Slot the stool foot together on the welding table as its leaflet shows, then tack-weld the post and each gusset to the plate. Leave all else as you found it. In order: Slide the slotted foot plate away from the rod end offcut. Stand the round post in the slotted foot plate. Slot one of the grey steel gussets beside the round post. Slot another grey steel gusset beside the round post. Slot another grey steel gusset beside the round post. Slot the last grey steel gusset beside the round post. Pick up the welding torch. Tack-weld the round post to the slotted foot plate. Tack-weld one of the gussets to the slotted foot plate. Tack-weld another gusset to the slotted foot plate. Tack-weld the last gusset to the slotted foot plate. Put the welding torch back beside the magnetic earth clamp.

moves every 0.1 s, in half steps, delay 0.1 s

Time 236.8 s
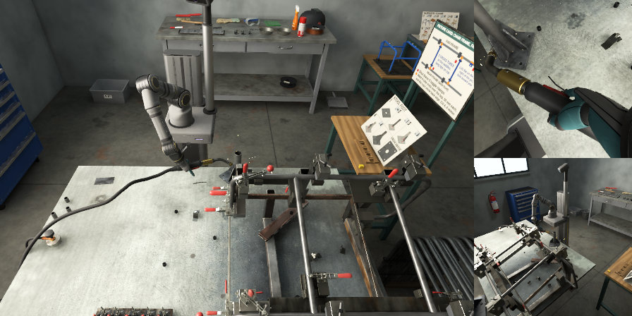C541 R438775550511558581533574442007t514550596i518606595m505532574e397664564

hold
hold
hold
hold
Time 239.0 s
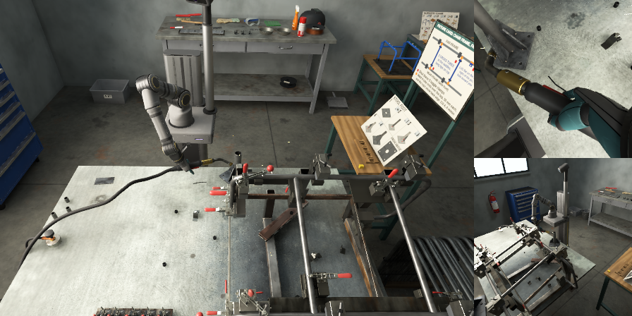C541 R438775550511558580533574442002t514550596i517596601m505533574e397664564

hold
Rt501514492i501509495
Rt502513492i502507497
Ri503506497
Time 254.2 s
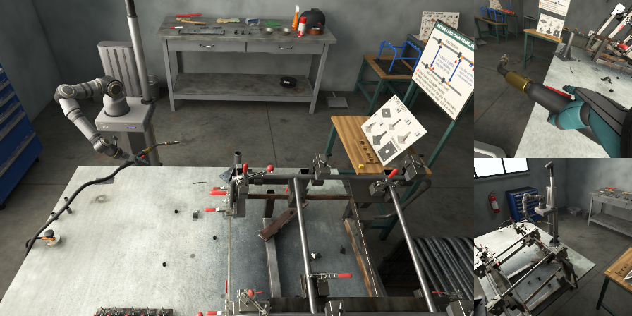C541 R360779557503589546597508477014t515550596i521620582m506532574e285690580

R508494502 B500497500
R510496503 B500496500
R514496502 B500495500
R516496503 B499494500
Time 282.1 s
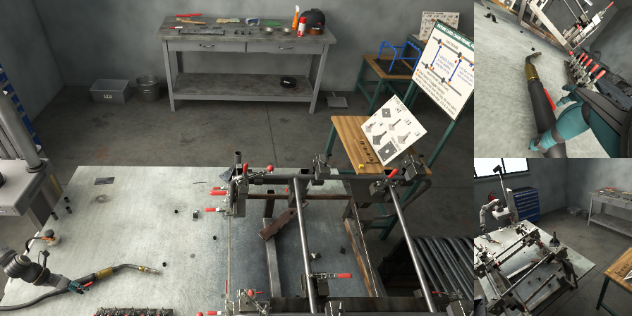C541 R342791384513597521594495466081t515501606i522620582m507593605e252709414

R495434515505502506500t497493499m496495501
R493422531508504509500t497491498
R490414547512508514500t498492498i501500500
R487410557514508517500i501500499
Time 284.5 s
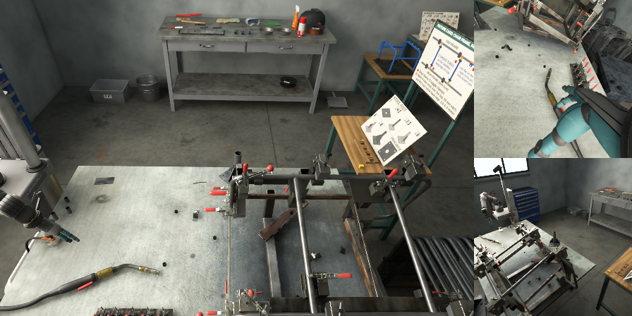C541 R337742414490589544584531455081t511490603i522620582m504590605e249663429

hold
hold
hold
hold
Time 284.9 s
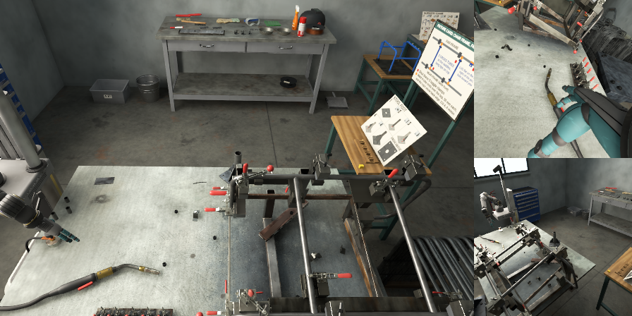C541 R337742414490589544584531455081t511490603i522620582m504590605e249663429

done
